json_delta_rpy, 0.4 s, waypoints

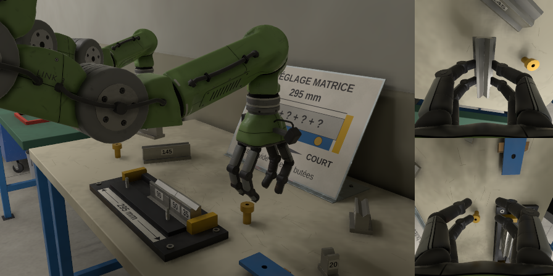R 446 -165 116, 0 0 -100, -100 0 0, 41, tips 18 -29 146, 18 29 146, -18 29 146, -18 -29 147. L 533 493 87, 0 0 -100, -98 -21 0, 20, tips 18 17 146, 18 -18 146, -18 -18 146, -18 18 146. Base. Camera -49 -719 441, 53 79 -29, 83 -56 -1

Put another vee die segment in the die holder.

{"right": {"position": {"x": -1.3, "y": -1.8, "z": 0.1}, "thumb": {"thumb_x": 0.0, "thumb_y": 0.4, "thumb_z": 0.1}, "index": {"index_x": 0.0, "index_y": -0.3, "index_z": 0.1}, "middle": {"middle_x": 0.0, "middle_y": -0.4, "middle_z": 0.1}, "ring": {"ring_x": 0.0, "ring_y": 0.3, "ring_z": 0.3}}, "left": {"position": {"x": -10.1, "y": -82.8, "z": 29.9}, "rotation": {"roll": 0.0, "pitch": 0.1, "yaw": -2.8}, "grip": 0.04, "thumb": {"thumb_x": 1.0, "thumb_y": -23.0, "thumb_z": -11.0}, "index": {"index_x": 0.0, "index_y": 33.0, "index_z": -16.8}, "middle": {"middle_x": 0.0, "middle_y": 32.0, "middle_z": -17.0}, "ring": {"ring_x": 0.0, "ring_y": -31.0, "ring_z": -15.9}}, "base": {"forward": -0.3, "left": -0.2, "turn_left": 0.0}}
